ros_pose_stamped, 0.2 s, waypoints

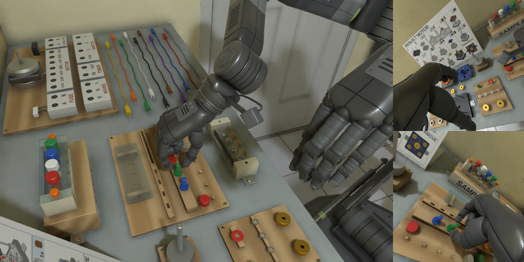R 637 -214 51, 7 -1 -100, 97 -23 7, 9, tips 15 30 124, 16 63 125, 7 44 74, -10 41 66, -22 40 59. L 531 12 240, 0 0 -100, -100 0 0, 96, tips 15 12 123, 21 -106 124, 4 -106 125, -13 -107 122, -28 -104 102. Camera 825 158 517, -39 -63 -67, -86 51 2
right_pose: {position: {x: 0.6367, y: -0.2137, z: 0.0509}, orientation: {x: 0.783, y: 0.621, z: 0.024, w: 0.027}}
right_gripper: {position: 0.0085}
right_thumb: {thumb_x: 0.0148, thumb_y: 0.0301, thumb_z: 0.1242}
right_index: {index_x: 0.0156, index_y: 0.0635, index_z: 0.1251}
right_middle: {middle_x: 0.0067, middle_y: 0.0439, middle_z: 0.0737}
right_ring: {ring_x: -0.0098, ring_y: 0.0407, ring_z: 0.0656}
right_little: {little_x: -0.0215, little_y: 0.0396, little_z: 0.0593}
left_pose: {position: {x: 0.5306, y: 0.0120, z: 0.2403}, orientation: {x: -0.707, y: 0.707, z: 0.001, w: 0.000}}
left_gripper: {position: 0.0960}
left_thumb: {thumb_x: 0.0150, thumb_y: 0.0120, thumb_z: 0.1231}
left_index: {index_x: 0.0211, index_y: -0.1056, index_z: 0.1242}
left_middle: {middle_x: 0.0039, middle_y: -0.1062, middle_z: 0.1253}
left_ring: {ring_x: -0.0126, ring_y: -0.1069, ring_z: 0.1215}
left_little: {little_x: -0.0282, little_y: -0.1044, little_z: 0.1022}

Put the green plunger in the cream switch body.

right_pose: {position: {x: 0.6362, y: -0.2132, z: 0.0515}, orientation: {x: 0.782, y: 0.622, z: 0.022, w: 0.026}}
right_gripper: {position: 0.0000}
right_thumb: {thumb_x: 0.0149, thumb_y: 0.0367, thumb_z: 0.1242}
right_index: {index_x: 0.0156, index_y: 0.0569, index_z: 0.1252}
right_middle: {middle_x: 0.0066, middle_y: 0.0436, middle_z: 0.0730}
right_ring: {ring_x: -0.0098, ring_y: 0.0407, ring_z: 0.0654}
right_little: {little_x: -0.0209, little_y: 0.0397, little_z: 0.0588}
left_pose: {position: {x: 0.5306, y: 0.0119, z: 0.2402}, orientation: {x: -0.707, y: 0.707, z: 0.001, w: 0.000}}
